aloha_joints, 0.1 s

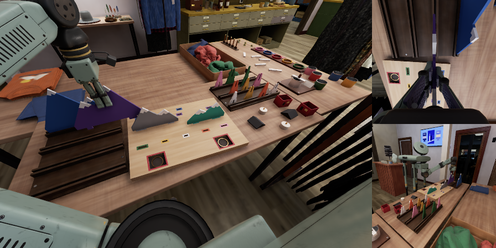R joints -64 115 70 95 63 106 52, 683 83 1024, 0 1 -100, 100 -2 0, 5. Torso joints 579. Base. Camera 229 -31 1309, 63 -27 -73, -39 -92 0
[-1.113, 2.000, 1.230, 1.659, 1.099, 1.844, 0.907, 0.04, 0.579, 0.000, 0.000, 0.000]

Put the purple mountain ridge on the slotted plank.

[-1.025, 2.029, 1.233, 1.686, 1.062, 1.820, 0.793, 0.00, 0.579, 0.000, 0.000, 0.000]
